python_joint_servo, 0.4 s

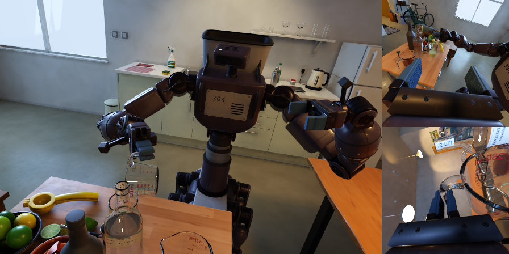R joints 37 52 -16 116 43 -28 -69, 668 -204 266, 82 58 0, -1 1 -100, 9. L joints 38 50 11 124 -67 66 -17, 499 210 380, 22 -97 -14, -97 -23 5, 94. Torso joints 237. Camera 1176 -27 602, -90 -11 -42, -17 98 9
right.servo_j([0.642, 0.910, -0.285, 2.030, 0.750, -0.488, -1.197])
right.gripper.move(0.009)
left.servo_j([0.665, 0.880, 0.196, 2.161, -1.169, 1.159, -0.296])
left.gripper.move(0.094)
torso.move(0.237)

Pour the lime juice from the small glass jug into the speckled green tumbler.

right.servo_j([0.686, 0.885, -0.391, 2.091, 0.575, -0.614, -1.314])
right.gripper.move(0.000)
left.servo_j([0.661, 0.877, 0.196, 2.160, -1.169, 1.159, -0.299])
torso.move(0.238)
